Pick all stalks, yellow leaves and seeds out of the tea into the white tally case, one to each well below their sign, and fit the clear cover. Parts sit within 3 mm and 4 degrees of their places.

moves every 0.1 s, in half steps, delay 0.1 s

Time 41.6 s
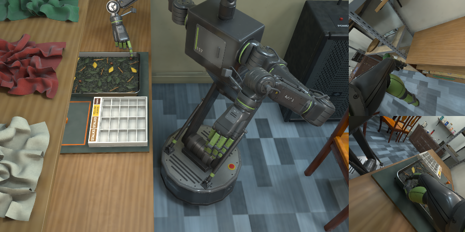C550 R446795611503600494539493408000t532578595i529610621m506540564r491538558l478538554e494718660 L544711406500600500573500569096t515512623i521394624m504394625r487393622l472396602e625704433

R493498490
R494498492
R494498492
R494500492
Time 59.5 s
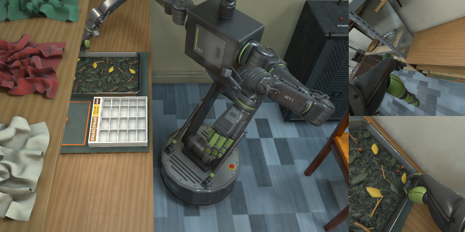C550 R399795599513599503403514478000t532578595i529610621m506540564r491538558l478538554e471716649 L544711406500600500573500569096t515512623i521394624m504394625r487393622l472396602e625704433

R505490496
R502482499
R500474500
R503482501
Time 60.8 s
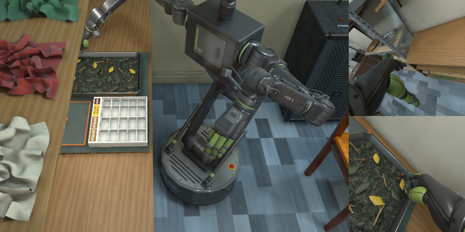C550 R395791593503600501403503478000t532578595i529610621m506540564r491538558l478538554e470716648 L544711406500600500573500569096t515512623i521394624m504394625r487393622l472396602e625704433

R483504479496500515500
R491504486498500510500
R495502494498500505500
hold
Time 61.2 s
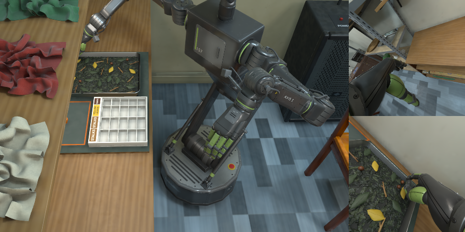C550 R391792589494600499403494478000t532578595i529610621m506540564r491538558l478538554e468717646 L544711406500600500573500569096t515512623i521394624m504394625r487393622l472396602e625704433

hold
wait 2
R505502497
R505508493
R505512491
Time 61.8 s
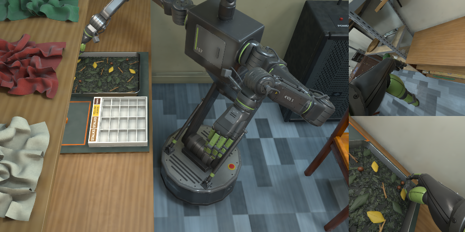C550 R391793589493600498403493478000t532578595i529610621m506540564r491538558l478538554e468717646 L544711406500600500573500569096t515512623i521394624m504394625r487393622l472396602e625704433

R505512493
hold
hold
hold
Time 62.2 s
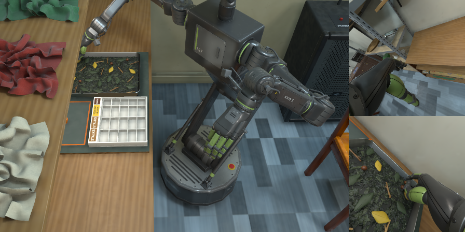C550 R392795587493600498403493478000t532578595i529610621m506540564r491538558l478538554e467717645 L544711406500600500573500569096t515512623i521394624m504394625r487393622l472396602e625704433

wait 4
R501500502
R501504502
R503508501
R503508501
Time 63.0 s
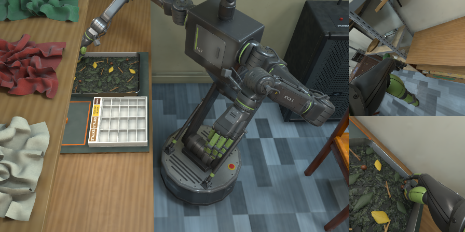C550 R392796588493600498403493478000t532578595i529610621m506540564r491538558l478538554e467717645 L544711406500600500573500569096t515512623i521394624m504394625r487393622l472396602e625704433

hold
hold
hold
R505492502
R508488503
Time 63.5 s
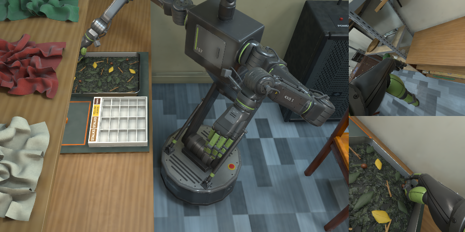C550 R392797588493600498403493478000t532578595i529610621m506540564r491538558l478538554e467717645 L544711406500600500573500569096t515512623i521394624m504394625r487393622l472396602e625704433

R511490504
R510492506
R510494506
R509496505
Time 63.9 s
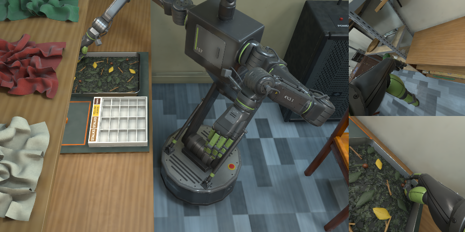C550 R394795589493600498403493478000t532578595i529610621m506540564r491538558l478538554e468717646 L544711406500600500573500569096t515512623i521394624m504394625r487393622l472396602e625704433

R509498505
R510498506
hold
hold
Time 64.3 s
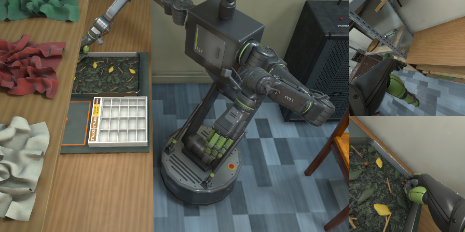C550 R395795590493600498403493478000t532578595i529610621m506540564r491538558l478538554e470716647 L544711406500600500573500569096t515512623i521394624m504394625r487393622l472396602e625704433

R502494499
R501490502
R501482506
R499474512e514504511
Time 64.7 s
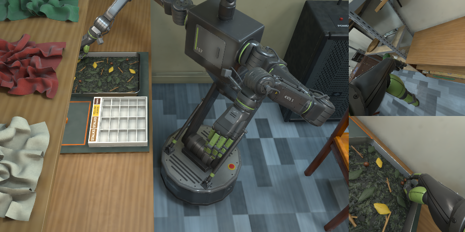C550 R395794590493600498403493478000t532578595i529610621m506540564r491538558l478538554e470716648 L544711406500600500573500569096t515512623i521394624m504394625r487393622l472396602e625704433

R497480521
R497492526
R498498519
hold
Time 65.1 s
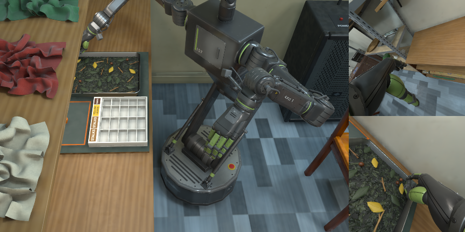C550 R394791594493600498403493478000t532578595i529610621m506540564r491538558l478538554e473716650 L544711406500600500573500569096t515512623i521394624m504394625r487393622l472396602e625705433

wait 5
R502498499
hold
hold
hold
